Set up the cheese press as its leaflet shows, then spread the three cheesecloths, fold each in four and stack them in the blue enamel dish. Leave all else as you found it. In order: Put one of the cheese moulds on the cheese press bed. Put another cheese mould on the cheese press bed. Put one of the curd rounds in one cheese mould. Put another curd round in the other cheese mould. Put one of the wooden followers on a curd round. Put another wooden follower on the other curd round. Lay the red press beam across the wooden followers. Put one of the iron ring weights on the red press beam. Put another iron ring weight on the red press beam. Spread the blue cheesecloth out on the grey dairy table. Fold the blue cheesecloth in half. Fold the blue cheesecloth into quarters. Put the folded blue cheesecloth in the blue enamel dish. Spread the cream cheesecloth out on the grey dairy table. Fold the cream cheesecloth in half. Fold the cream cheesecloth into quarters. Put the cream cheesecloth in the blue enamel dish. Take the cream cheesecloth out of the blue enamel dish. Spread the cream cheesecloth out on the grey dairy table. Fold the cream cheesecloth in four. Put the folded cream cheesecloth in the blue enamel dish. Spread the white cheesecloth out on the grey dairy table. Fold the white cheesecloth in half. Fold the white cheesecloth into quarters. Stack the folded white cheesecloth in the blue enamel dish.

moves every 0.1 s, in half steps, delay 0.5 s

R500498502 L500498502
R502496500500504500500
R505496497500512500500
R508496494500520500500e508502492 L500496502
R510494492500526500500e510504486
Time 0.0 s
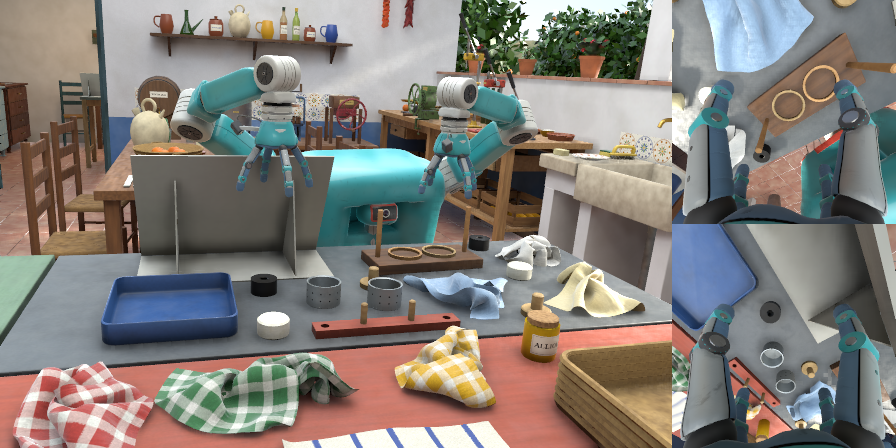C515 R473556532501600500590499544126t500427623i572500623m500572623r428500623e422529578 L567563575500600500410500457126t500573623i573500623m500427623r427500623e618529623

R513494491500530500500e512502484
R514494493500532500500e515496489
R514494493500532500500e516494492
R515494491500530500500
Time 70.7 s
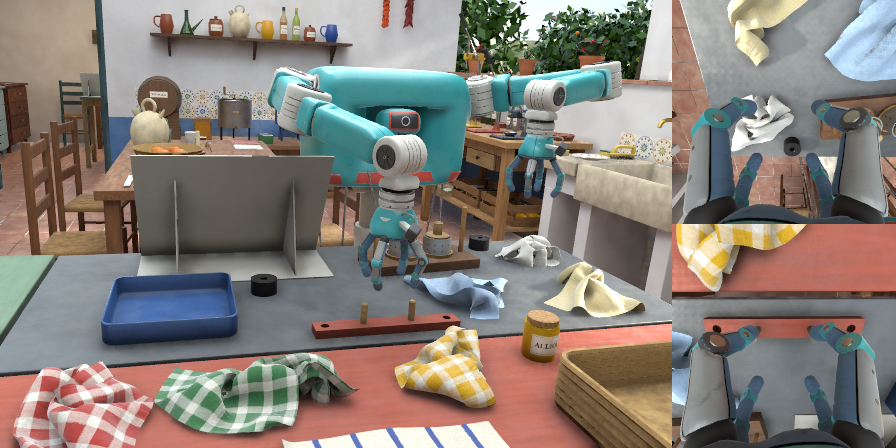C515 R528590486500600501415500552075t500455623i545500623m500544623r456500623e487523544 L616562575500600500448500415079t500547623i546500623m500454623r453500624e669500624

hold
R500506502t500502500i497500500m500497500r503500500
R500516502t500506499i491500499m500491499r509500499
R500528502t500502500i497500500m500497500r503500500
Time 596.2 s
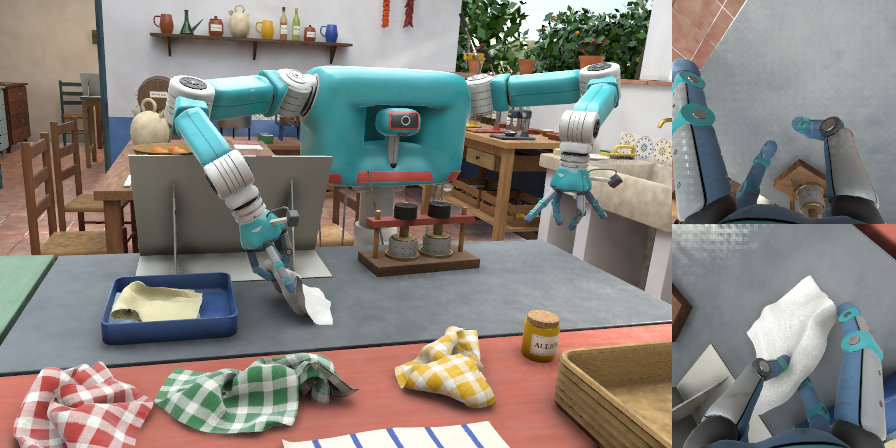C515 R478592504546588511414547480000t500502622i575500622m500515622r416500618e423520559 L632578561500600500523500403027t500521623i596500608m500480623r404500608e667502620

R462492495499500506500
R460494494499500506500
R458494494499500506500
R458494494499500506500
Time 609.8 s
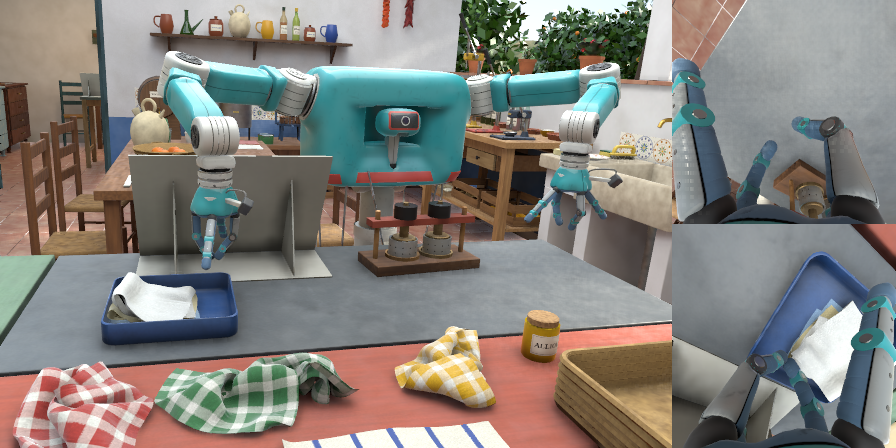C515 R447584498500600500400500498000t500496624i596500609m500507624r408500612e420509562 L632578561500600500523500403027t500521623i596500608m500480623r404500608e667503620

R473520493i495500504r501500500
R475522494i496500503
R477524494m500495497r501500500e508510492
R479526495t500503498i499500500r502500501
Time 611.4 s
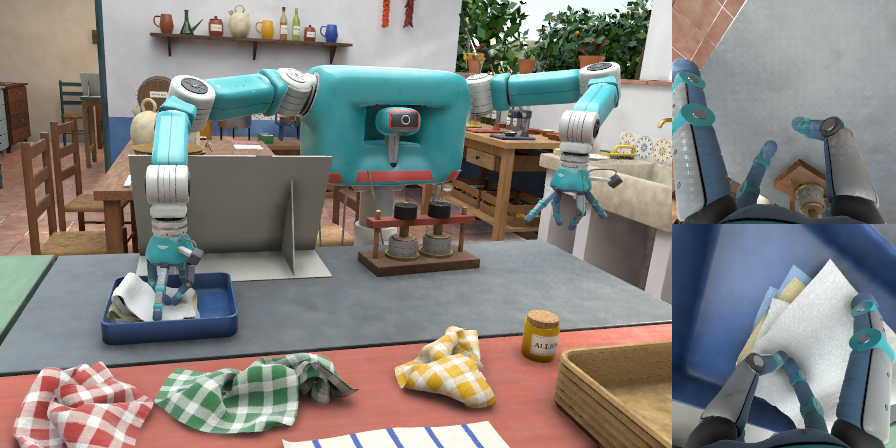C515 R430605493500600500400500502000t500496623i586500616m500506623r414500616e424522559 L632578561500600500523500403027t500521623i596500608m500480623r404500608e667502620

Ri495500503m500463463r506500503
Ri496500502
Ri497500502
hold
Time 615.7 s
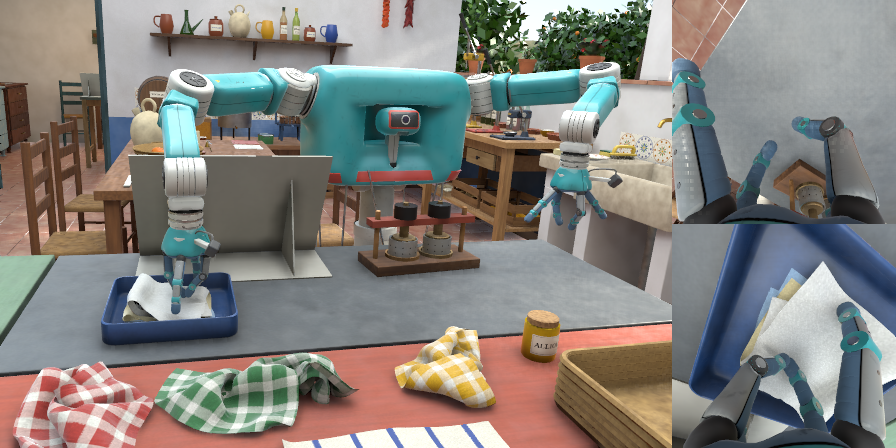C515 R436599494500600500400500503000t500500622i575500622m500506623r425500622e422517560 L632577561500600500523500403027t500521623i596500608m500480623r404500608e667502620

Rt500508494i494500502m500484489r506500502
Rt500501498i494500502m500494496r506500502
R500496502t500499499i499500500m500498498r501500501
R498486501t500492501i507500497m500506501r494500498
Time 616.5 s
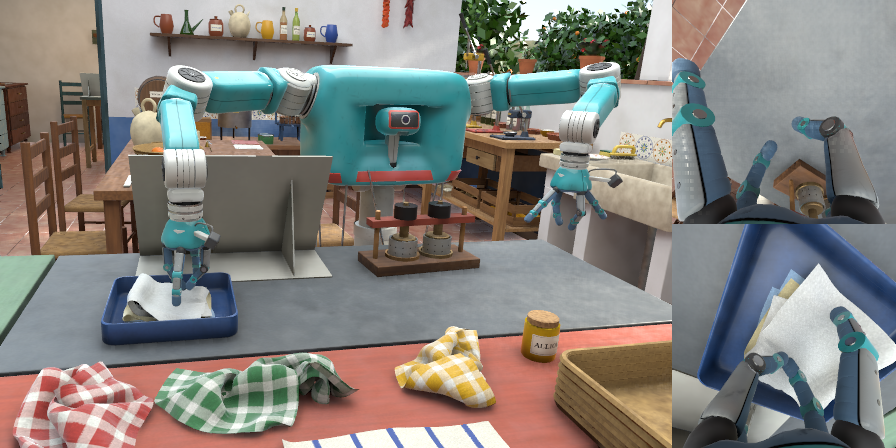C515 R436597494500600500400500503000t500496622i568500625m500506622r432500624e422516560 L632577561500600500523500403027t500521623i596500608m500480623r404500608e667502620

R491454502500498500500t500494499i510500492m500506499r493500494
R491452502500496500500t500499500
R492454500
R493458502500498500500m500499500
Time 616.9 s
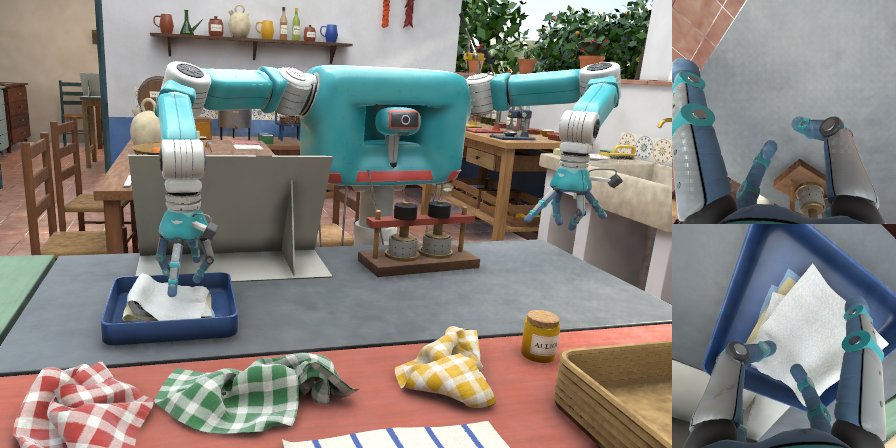C515 R435591495500600500400500501041t500473623i586500616m500528624r411500614e420513561 L632577561500600500523500403027t500521623i596500608m500480623r404500608e667502620

R493462502500498500500t500501500
R496468501
R496478501t500501500m500499500
R498488501
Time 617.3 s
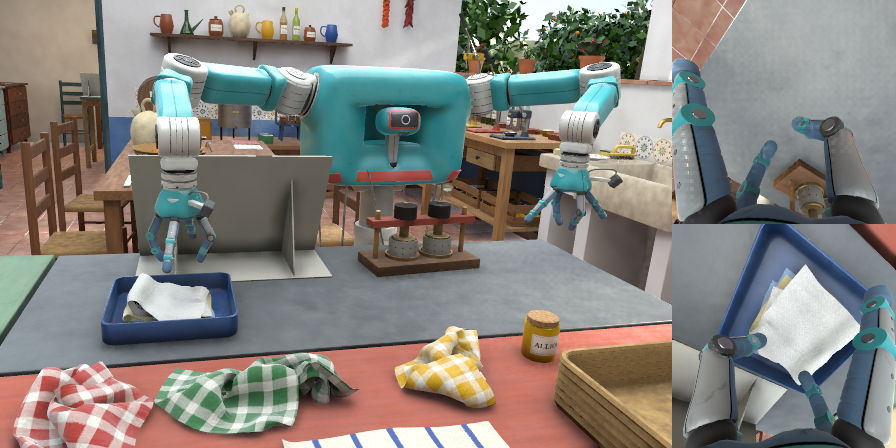C515 R434581495500600500400500499053t500467623i595500609m500533623r404500609e419509563 L632577561500600500523500403027t500521623i596500608m500480623r404500608e667502620

hold
hold
hold
R507496504500492500500
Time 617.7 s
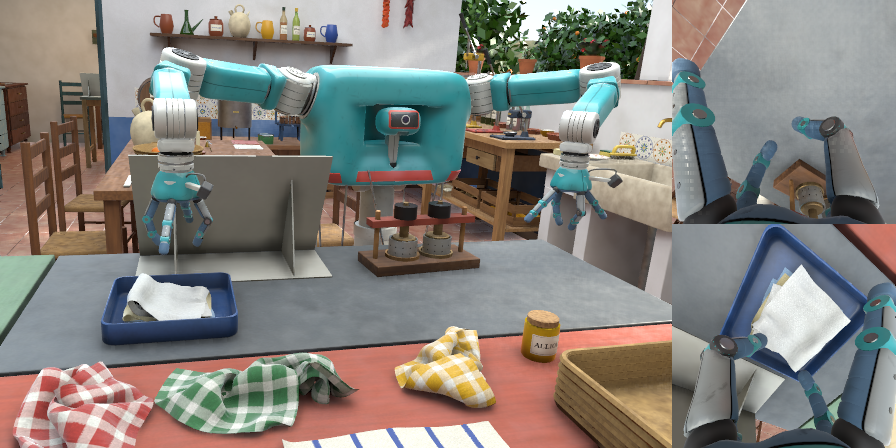C515 R433575495500600500400500498051t500467623i596500609m500532623r404500609e418506564 L632577561500600500523500403027t500521623i596500608m500480623r404500608e667502620

R517494506500482500500
R526492511500476500500
R534492514500470500500
R535490515500468500500
R535490515500468498500
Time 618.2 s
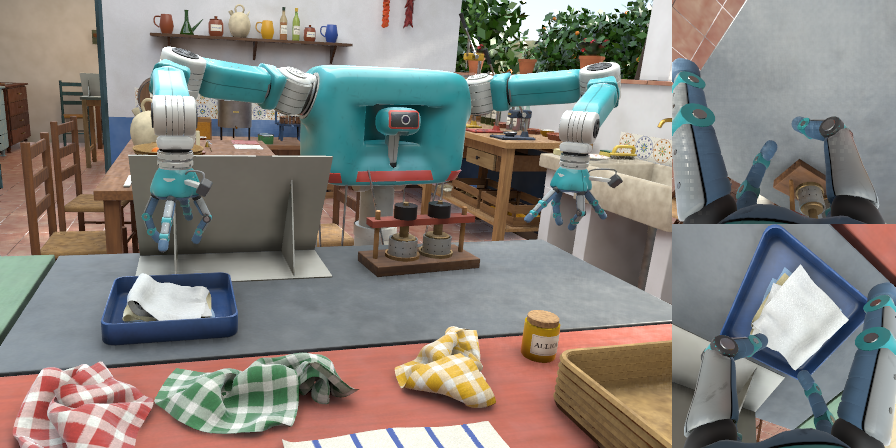C515 R433574495500600500400500496051t500468623i596500609m500532623r404500609e418506564 L632578561500600500523500403027t500521623i596500608m500480623r404500608e667502620

R534492514500468498500
R534492514500468500500
R535492515500468500500
R535492515500468500500e507490496
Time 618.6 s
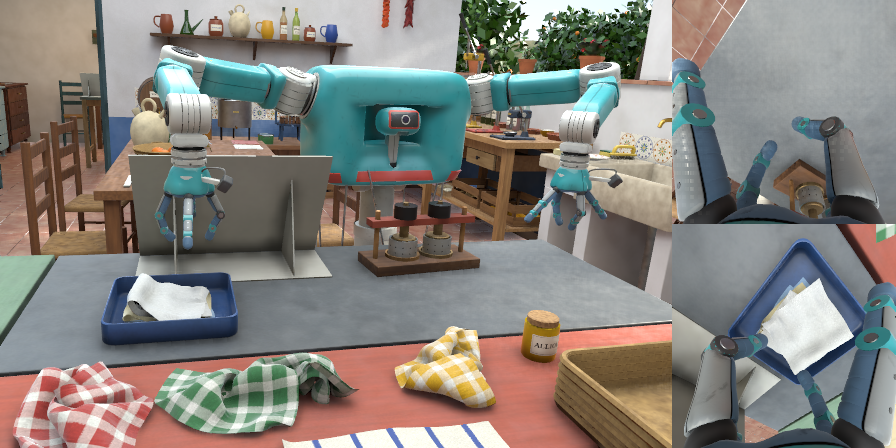C515 R440573497500600500403500475051t500468623i596500609m500532623r404500609e418505565 L632578561500600500523500403027t500521623i596500608m500480623r404500608e667502620

R535492515500468500500
R535490515500468500500
R532490512500470498500
R528492511500474498500
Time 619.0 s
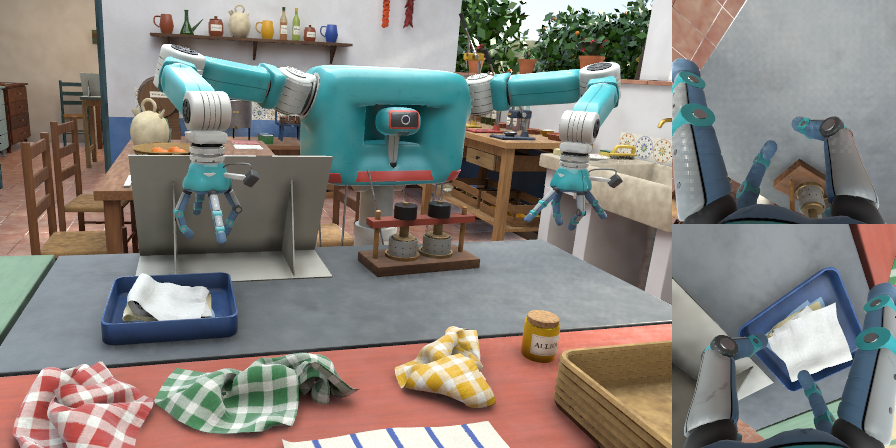C515 R447572500500600500412500453051t500468623i596500609m500532623r404500609e418504565 L632578561500600500523500403027t500521623i596500608m500480623r404500608e667502620

R522494510500480500500
R515496508500486500500
R507496506500492500500
hold
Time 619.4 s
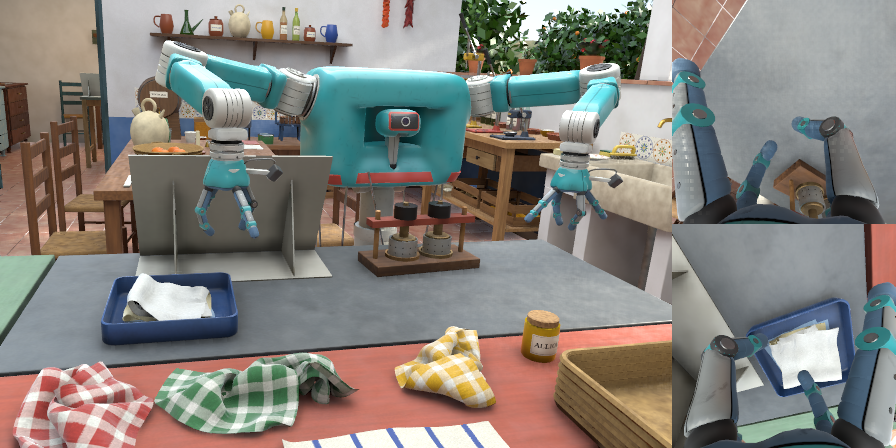C515 R455571503500600500426500433051t500468623i596500608m500532623r404500609e419503564 L632577561500600500523500403027t500521623i596500608m500480623r404500608e667503620

hold
hold
Rt500498501i499500501m500502501r501500501
R500498502t500489503i494500505m500511503r506500505
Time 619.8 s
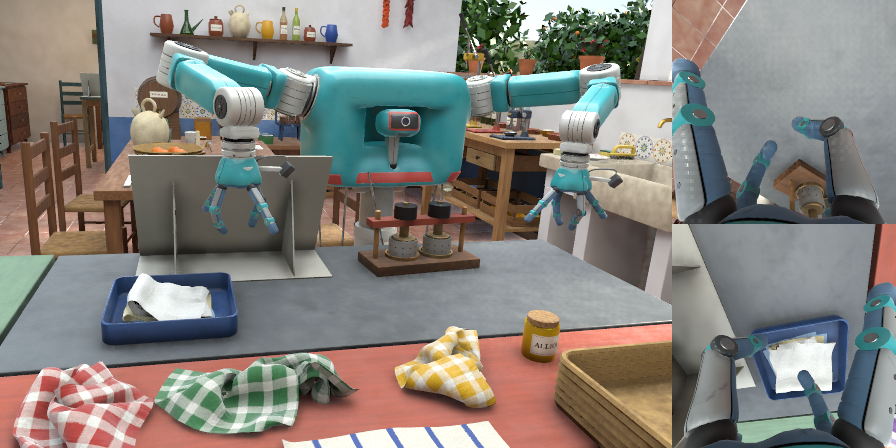C515 R458570504500600500434500425051t500468623i596500608m500532623r404500609e419503564 L632577561500600500523500403027t500521623i596500608m500480623r404500608e667503620

Rt500476504i485500511m500526503r515500511
Rt500466500i480500513m500535500r520500513
Rt500473498i482500510m500531497r518500510
Rt500482496i488500506
Rt500491497m500508497
hold
Rt500499500
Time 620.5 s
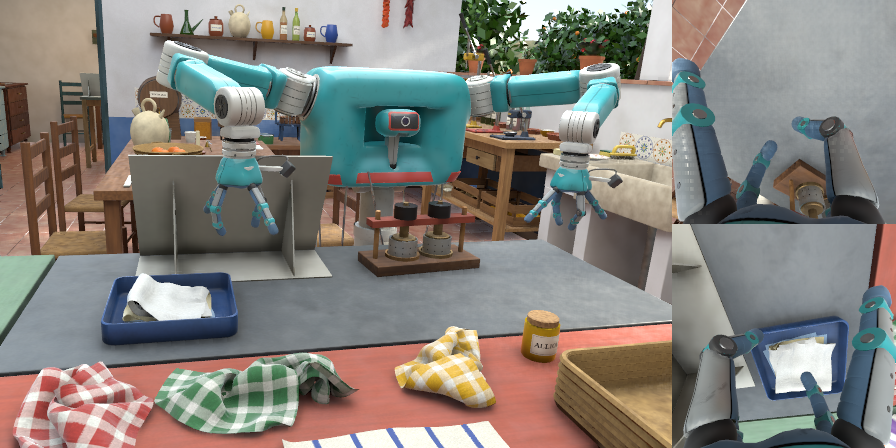C515 R458570504500600500434500425083t500452627i588500615m500548627r412500615e419503564 L632578561500600500523500403027t500521623i596500608m500480623r404500608e667503620

hold
R496500499500500502500t500511500i491500500m500492500r509500500
R490504498499498504500t500512500i488500500m500488500r513500500
R481510495500498508500t500511500i489500500m500489500
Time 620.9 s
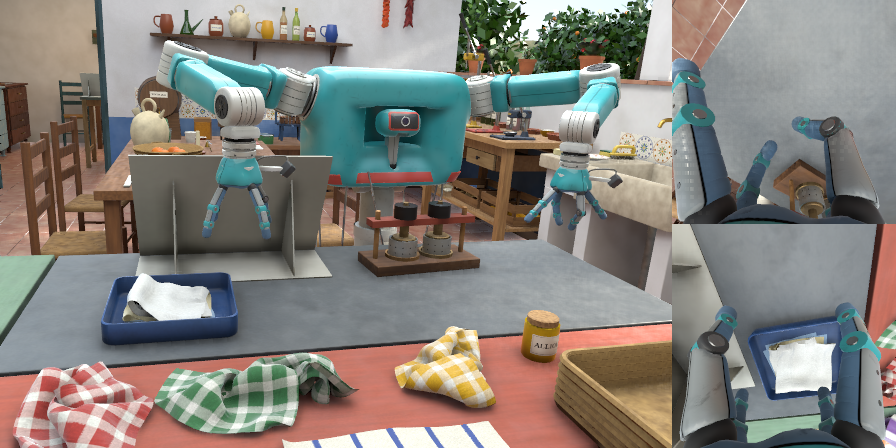C515 R458570504500600500434500425126t500428623i573500623m500572624r426500623e419503564 L632578561500600500523500403027t500521623i596500608m500480623r404500608e667503620

R473514491499498512500t500505501i490500502m500489502r511500502
R469518490497496514500t500497500i499500500m500498500r502500500
R469518490497496514500t500498500i500500499
R467518490497496512500t500500499
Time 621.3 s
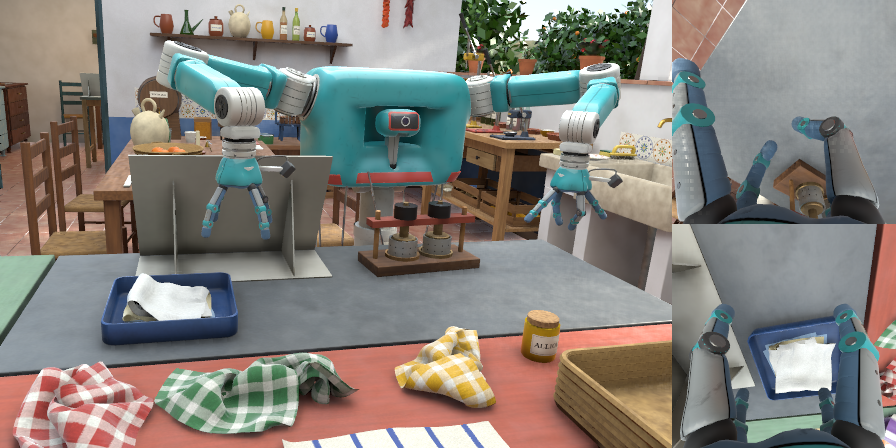C515 R458571504499600500434499425121t500433624i568500624m500568624r432500623e419503563 L632578561500600500523500403027t500521623i596500608m500480623r404500608e667503620

R468518488497496512500t500508501i489500501m500488501r512500501
R468518488497496514500t500521500i471500499m500470498r530500498
R469518490499496514500t500500499i502500499m500502499r498500499
R471518491499496514500t500494499i510500499r489500499
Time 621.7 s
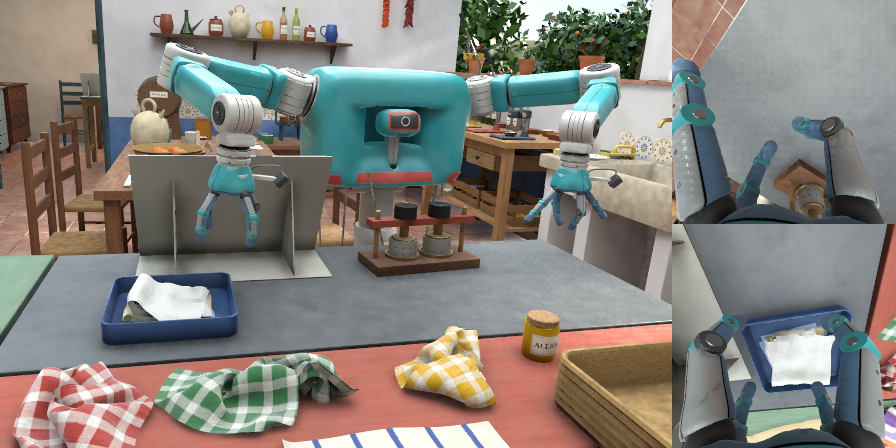C515 R452574502490600499436493424106t500438624i559500624m500558624r442500624e420504562 L632578561500600500523500403027t500521623i596500608m500480623r404500608e667503620

R469518490497496514500
R467518490497496514500m500509499
R467518490497496514500
R469518490497496514500
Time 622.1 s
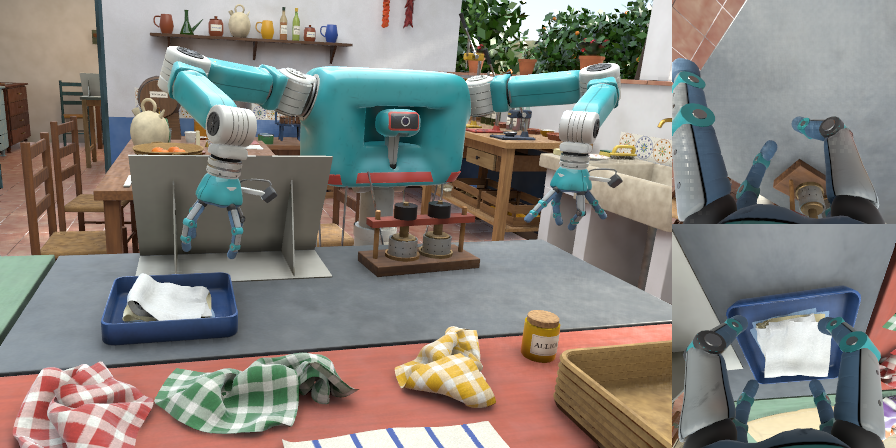C515 R445579499481598497439485422078t500450624i544500624m500542624r457500624e421506561 L632578561500600500523500403027t500521623i596500608m500480623r404500608e667503620

R469520490497496514500
R467518490497496514500
R467518490499496514500
R471518491499496514500
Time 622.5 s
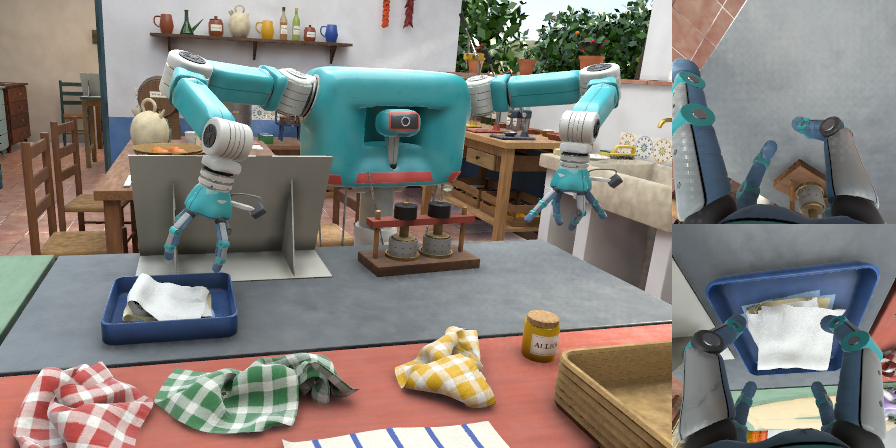C515 R438583496471596494443478421105t500440624i559500624m500559623r441500623e422509560 L632577561500600500523500403027t500521623i596500608m500480623r404500608e667503620

R475520492497496514500
R479524493498496510500
R486532497499498506500
R494534501
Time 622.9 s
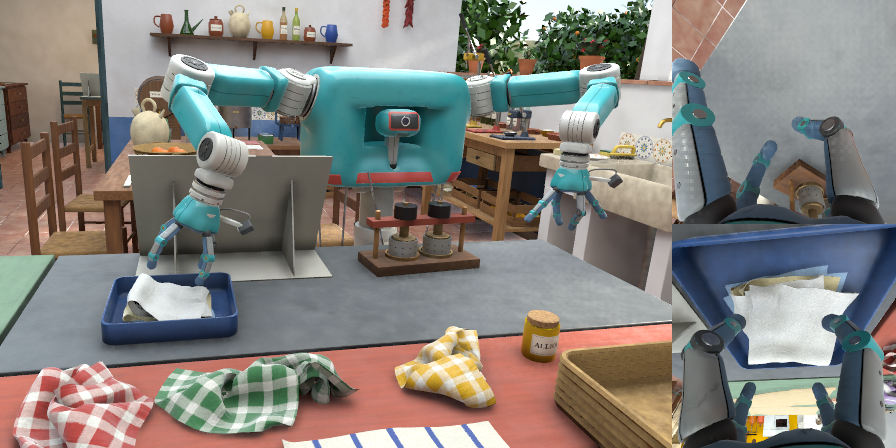C515 R431588494462592491448471420106t500440624i559500623m500559623r441500623e423511559 L632578561500600500523500403027t500521623i596500608m500480623r404500608e667503620

R498532501
R500526500500500502500
R500520502
R501510502
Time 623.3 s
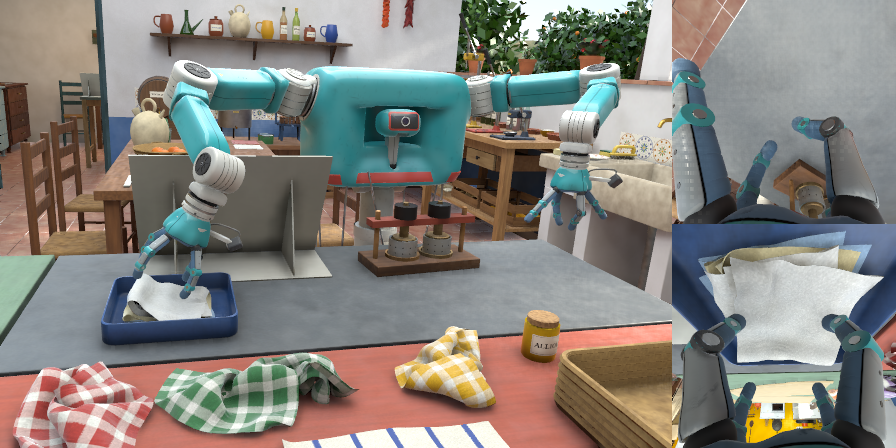C515 R426593492454588490453466418106t500440624i559500623m500559623r441500623e425515557 L632577561500600500523500403027t500521623i596500608m500480623r404500608e667503620

R500506502
hold
hold
Rt500499499
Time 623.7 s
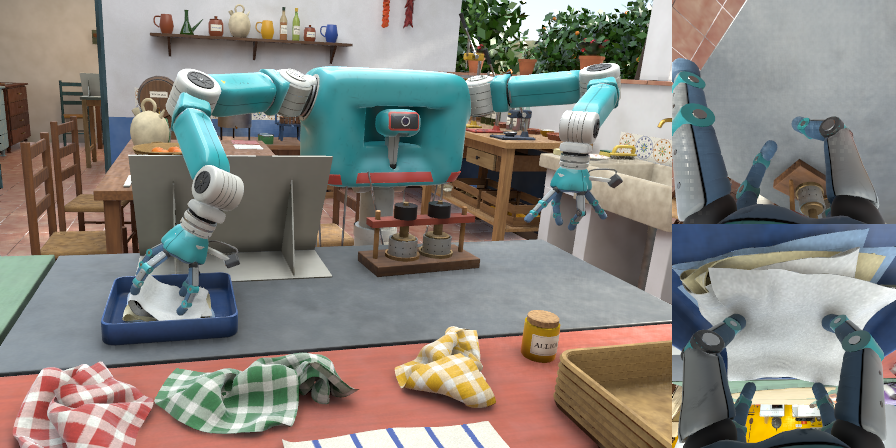C515 R426600491453588489453465419105t500440623i559500623m500559623r441500623e427519556 L632577561500600500523500403027t500521623i596500608m500480623r404500608e667503620

Ri501500499
R500506502499500498500i502500499
R498506501499500494500t500499500
R496506501502500490500
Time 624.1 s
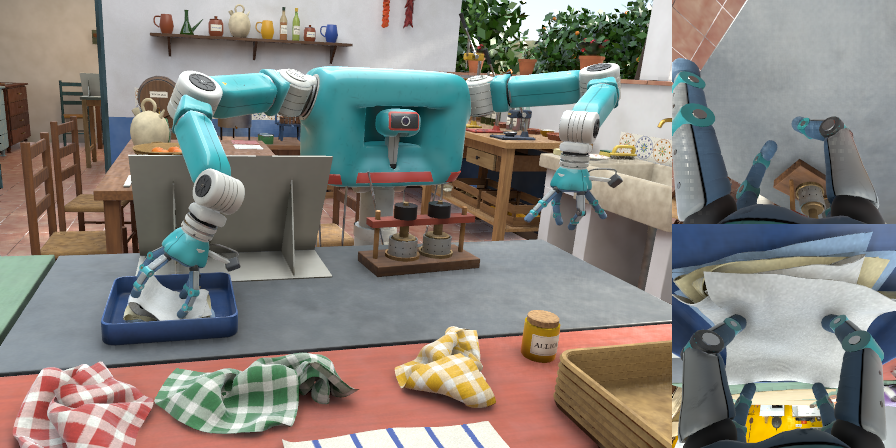C515 R426601491453588490453465419105t500441623i559500623m500559623r441500623e427519556 L632578561500600500523500403027t500521623i596500608m500480623r404500608e667503620

R494508501503500486500i502500500
R496510501504500483500t500499501
R496510501505500481500
R494510501505500481500
R494510501505500481500
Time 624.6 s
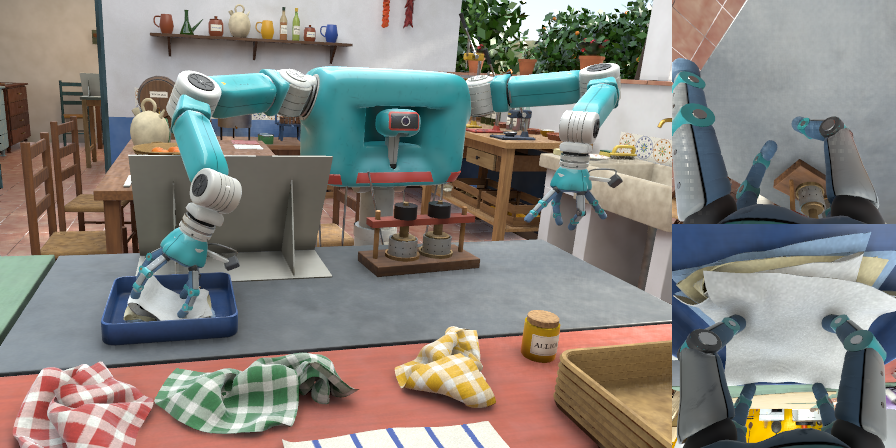C515 R425601491457590490452468418105t500441622i559500623m500560623r441500623e426519557 L632577561500600500523500403027t500521623i596500608m500480623r404500608e667503620

R496510501505500481500t500498500
R496510501503500480500
R496512501503500480500i502500501
R496512501504500483500t500499500
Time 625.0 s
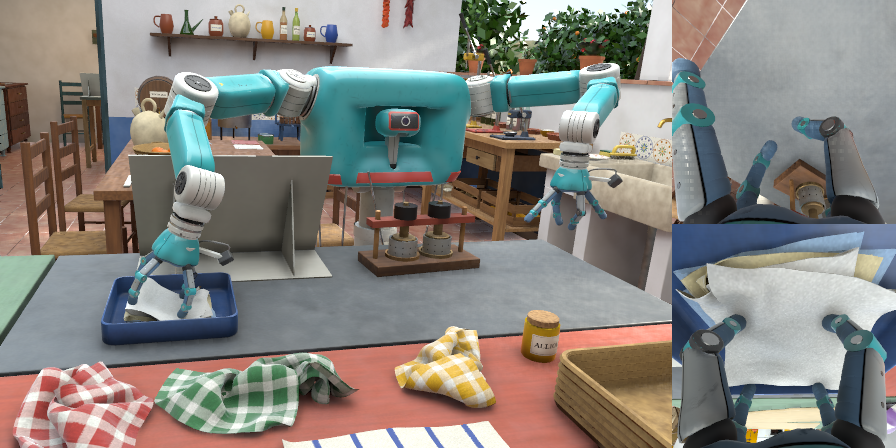C515 R425603491470595493448478417105t500441623i560500623m500560623r441500623e424520558 L632577561500600500523500403027t500521623i596500608m500480623r404500608e667503620

R498510501504500483500
R500510502504500484500
R500510502505500487500i501500500
R500508502504500491500
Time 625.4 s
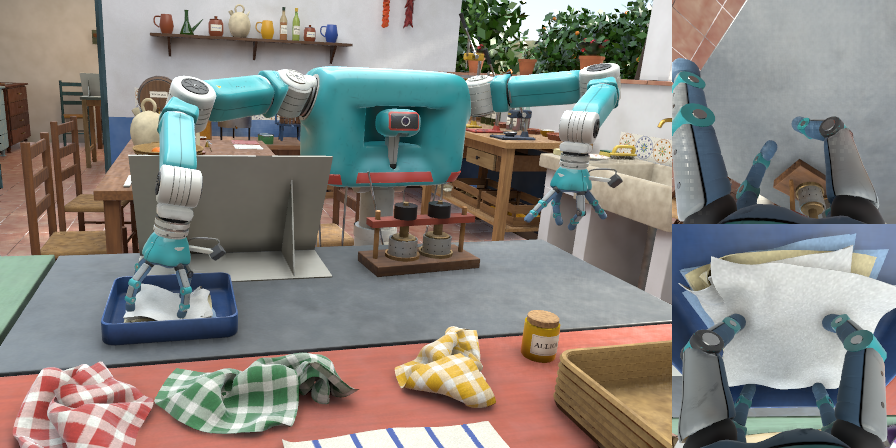C515 R424604491485599496446489417106t500440623i560500623m500560623r441500623e423522559 L632577561500600500523500403027t500521623i596500608m500480623r404500608e667503620

R500508502501500494500
Rt500501500r499500500
Ri500500499
hold
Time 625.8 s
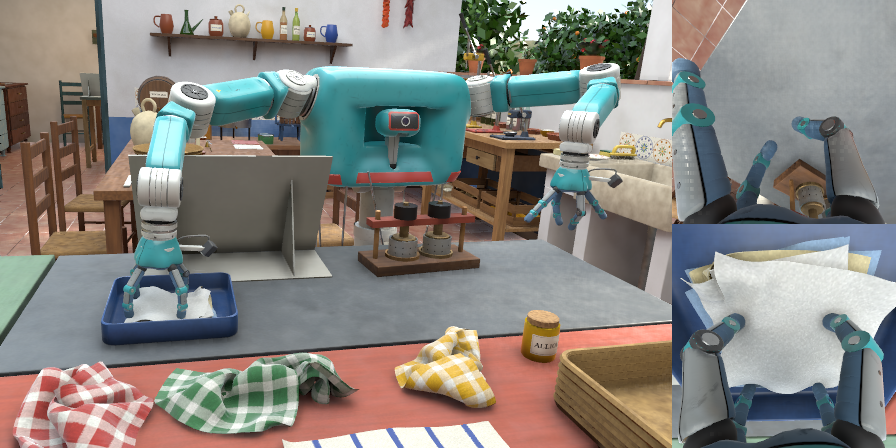C515 R424605491497600499445498417107t500439623i560500624m500560623r441500623e424525559 L632577561500600500523500403027t500521623i596500608m500480623r404500608e667503620

hold
hold
hold
hold
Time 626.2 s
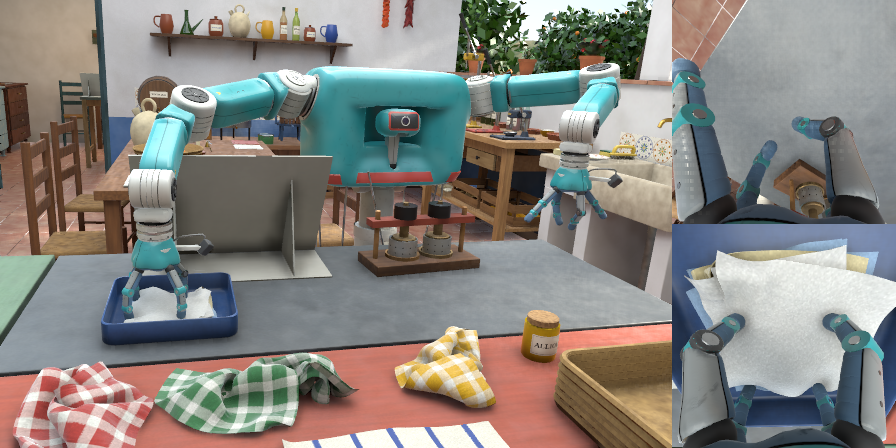C515 R424606491500600500444500417106t500440623i560500623m500560623r440500623e424526559 L632577561500600500523500403027t500521623i596500608m500480623r404500608e667503620

R501494502i500500501
R501486502t500501500
R500474502
R500462502500500500500i499500500
R501458502
R501460502
R503462503
R505460503500502500500
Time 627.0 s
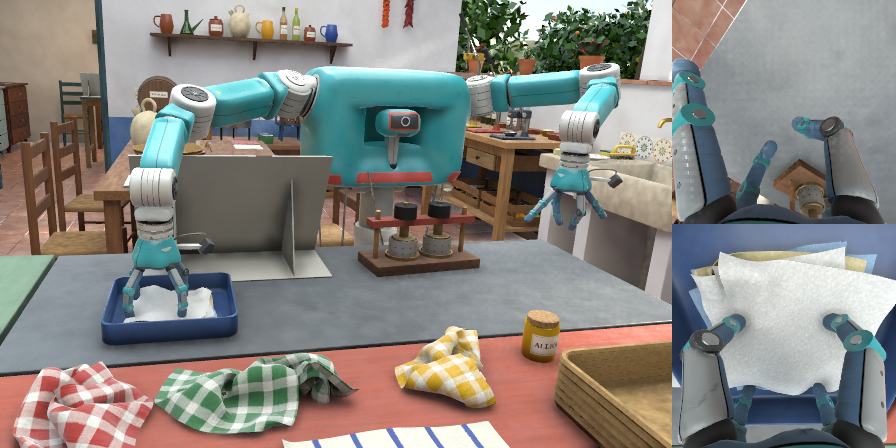C515 R424604491500600500445500417106t500440623i561500623m500560623r440500623e423524559 L632578561500600500523500403027t500521623i596500608m500480623r404500608e667503620

R507460506500506500500
R509462506500508500500e492474506
R511462507500508500500e494474507
R512464509500508500500e492478508
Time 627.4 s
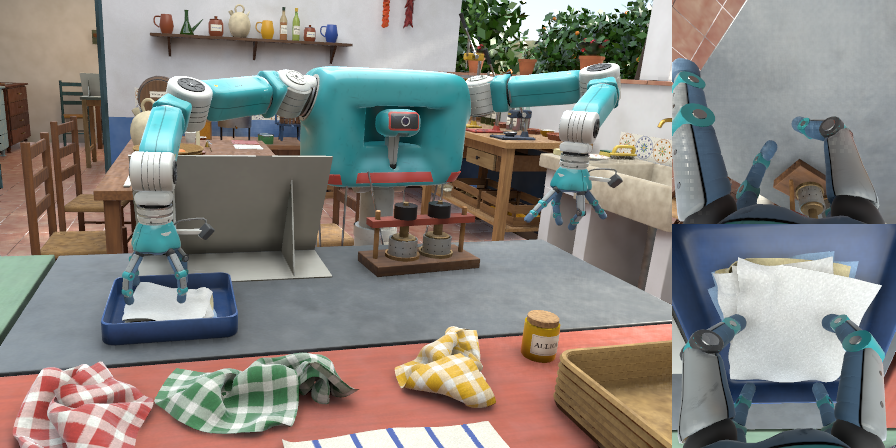C515 R424596491500600500445500417105t500441623i559500623m500560623r440500623e421520561 L632577561500600500523500403027t500521623i596500608m500480623r404500608e667503620

R512464509500508500500e491480510
R510464509500508500500e495480505
R511464507500508500500
R511470507500506500500
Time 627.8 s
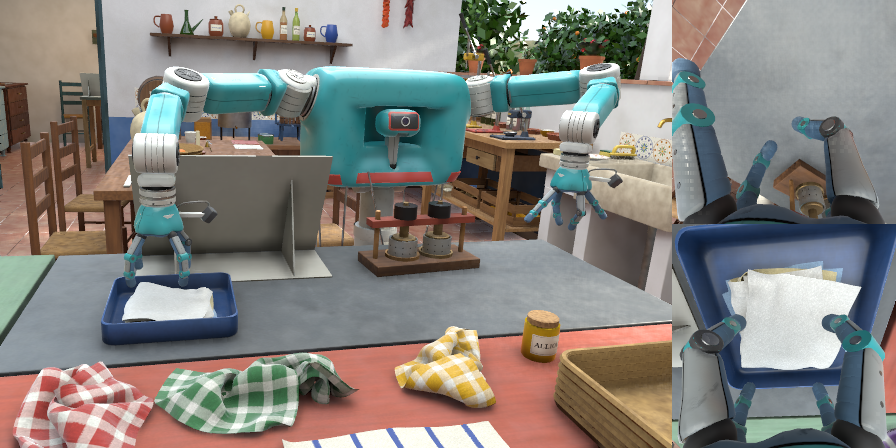C515 R426589492500600500441500419105t500441623i559500623m500560623r440500623e420514562 L632578561500600500523500403027t500521623i596500608m500480623r404500608e667503620

R507476506500506500500
R503482505
hold
hold
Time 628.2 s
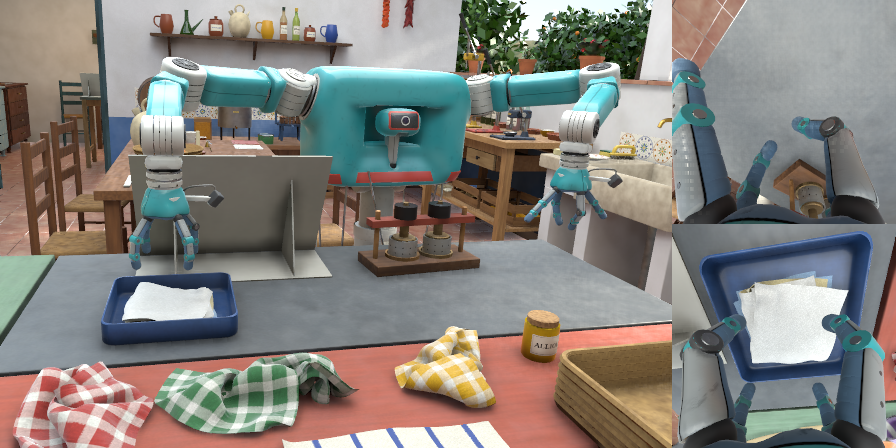C515 R428581494500600500436500423105t500441623i559500623m500560623r440500623e418510564 L632578561500600500523500403027t500521623i596500608m500480623r404500608e667503620

R500498502
hold
R501496502t500495500i505500500m500504500r496500500 Lt500504500m500496500
R511494505500502500500t500492500i507500500m500507500r493500500 L500496502t500512500m500487500
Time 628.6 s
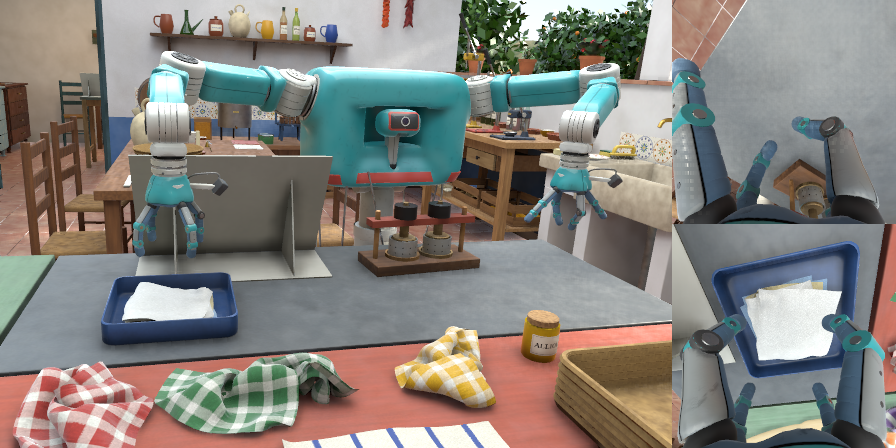C515 R430577495500600500434500425105t500441623i559500623m500560623r440500623e417508564 L632577561500600500523500403027t500521623i596500608m500480623r404500608e667503620

R523490508r494500500 L501492504t500520500m500479500
R536486513500504500500 L502488509t500525500m500474500
R545482517 L501486511t500527500m500472500
R549480518500504500500 L500484508t500522500m500476499
R549482518500506500500 L500484508
R550482516500506498500 L502486509
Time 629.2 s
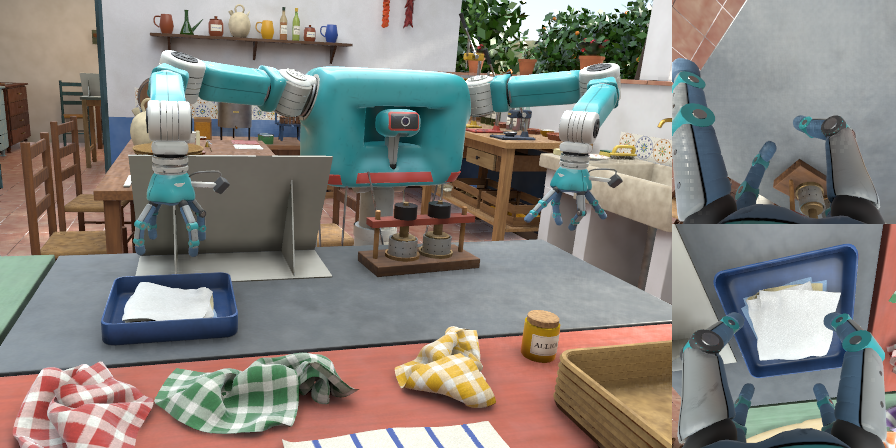C515 R432576495500600500433500426116t500435623i564500623m500564623r435500623e417507565 L632577561500600500523500403041t500528623i596500608m500473624r404500608e667502621

R550482516499504498500 L502486509
R551482517498504500500 L501486511
R549482518500506500500 L501484511
R549482518 L502486509
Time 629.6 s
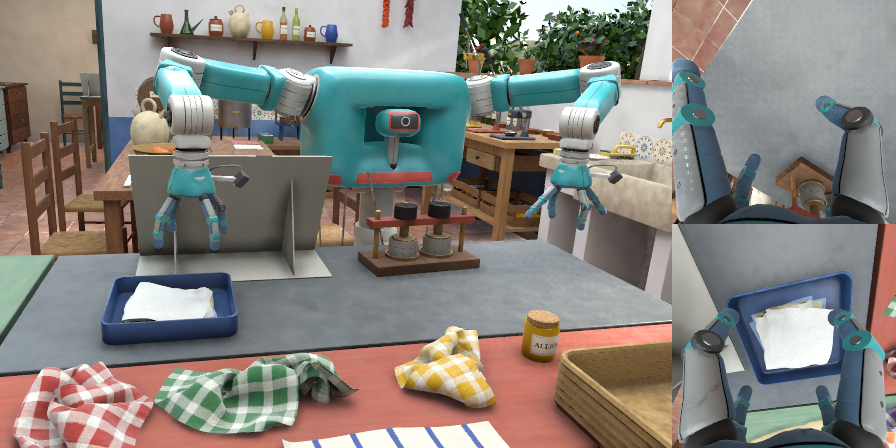C515 R441573498499600500431500428120t500433623i566500623m500567623r433500623e417505565 L633575563500600500523500403101t500558624i596500608m500443624r404500608e668501622

R550482516500504500500 L500486508
R550482516500506500500 L500486510500500502500
R550482516500506500500 L501486511
R549482518500504500500 L502486509
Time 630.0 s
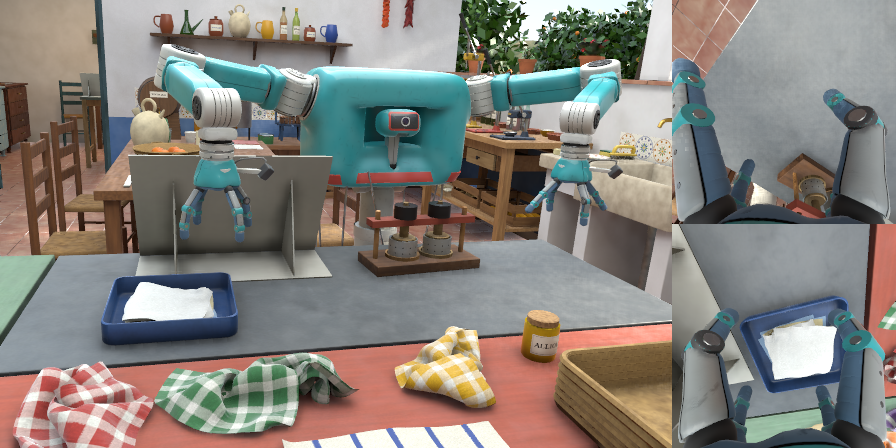C515 R452570501500600500428500430120t500433623i566500623m500567623r433500623e418504564 L633572564500600500523500403109t500561623i596500608m500439623r404500608e669500624

R549482518500504500500 L500484508
R550482516500504500500e517488488 L500484508
R550482516500504500500 L502486509
R546482515500504500500 L502486509
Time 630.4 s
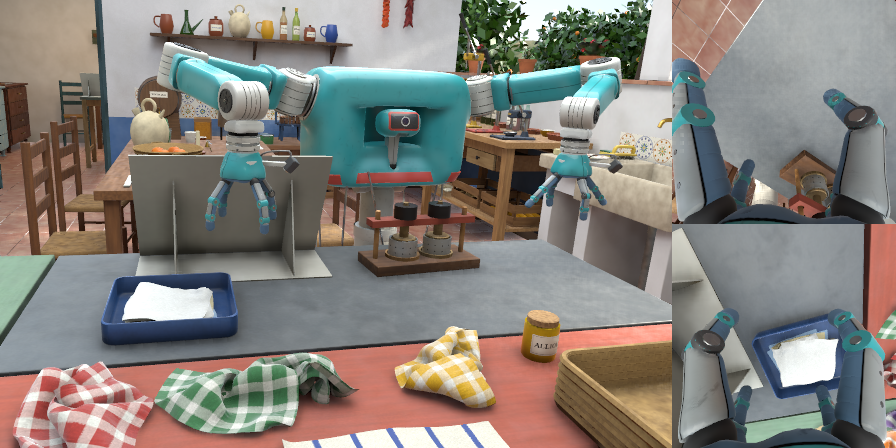C515 R463567505500600500426500433120t500433623i566500623m500567623r433500623e421503562 L633570566500600500523500403109t500561623i596500608m500439623r404500608e670498626

R539486516500504500500 L500488508
R530488512500504498500 L501490506
R521490507 L501492506
R511492505
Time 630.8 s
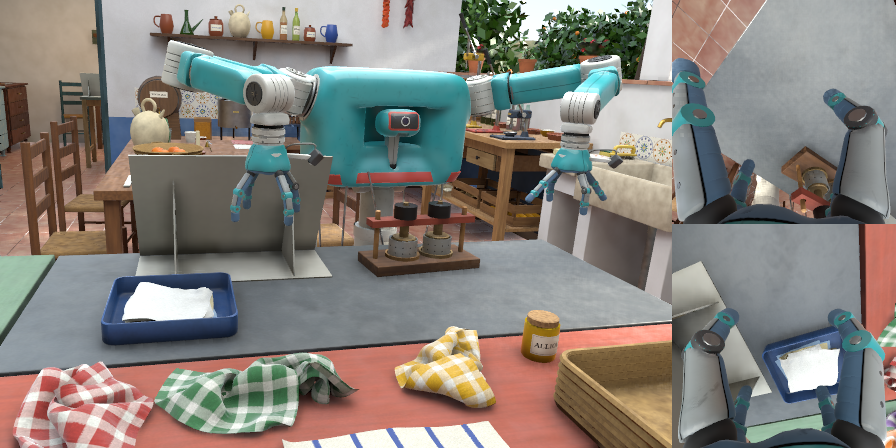C515 R474563508500600500424500435120t500433623i566500623m500567623r433500623e424501560 L634567568500600500523500403109t500561623i596500608m500439623r404500608e671497628

hold
hold
R500498502
hold
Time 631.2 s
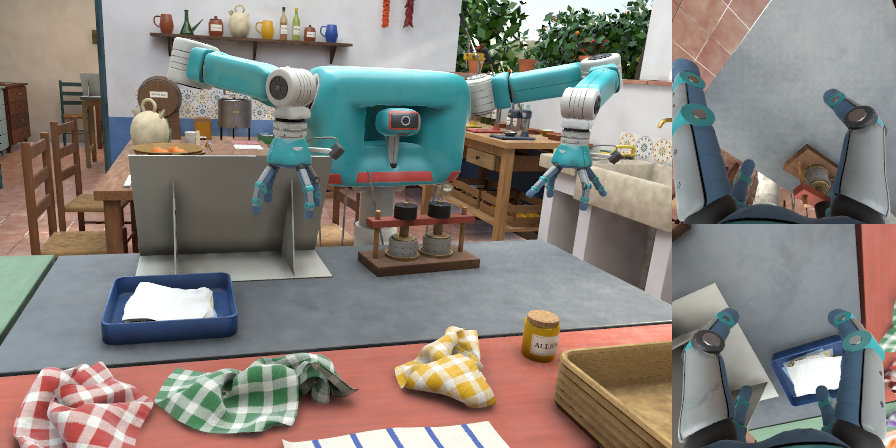C515 R482561511500600500422500438120t500433623i566500623m500567623r433500623e427501558 L634565569500600500523500403109t500561623i596500608m500439623r404500608e671496629

hold
hold
hold
hold
